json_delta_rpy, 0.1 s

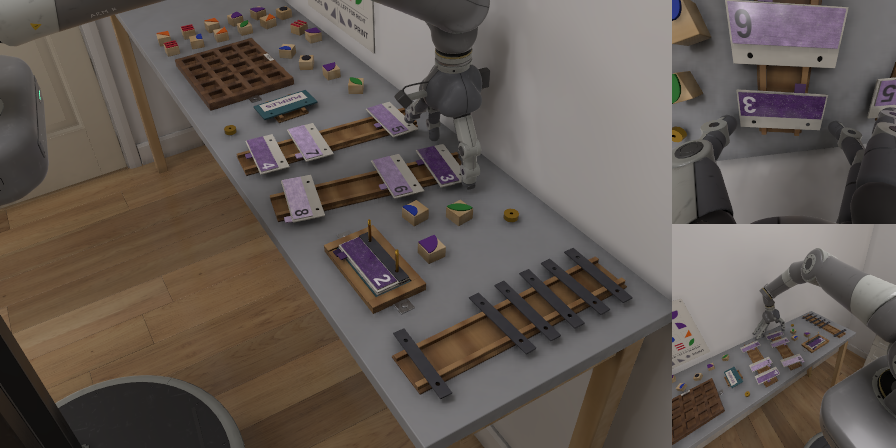R 797 4 36, 3 1 -100, 7 100 1, 127, tips 0 -77 176, 30 121 160, 0 73 179, -30 124 158. Camera 297 -844 723, 23 72 -66, 93 -36 -7

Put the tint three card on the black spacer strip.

{"arm": {"position": {"x": 0.1, "y": 0.6, "z": -2.4}, "grip": 0.82, "thumb": {"thumb_x": 0.0, "thumb_y": -6.2, "thumb_z": -1.7}, "index": {"index_x": 0.0, "index_y": 2.2, "index_z": -2.1}, "middle": {"middle_x": 0.0, "middle_y": 9.4, "middle_z": -1.7}, "ring": {"ring_x": 0.0, "ring_y": 2.5, "ring_z": -2.6}}}
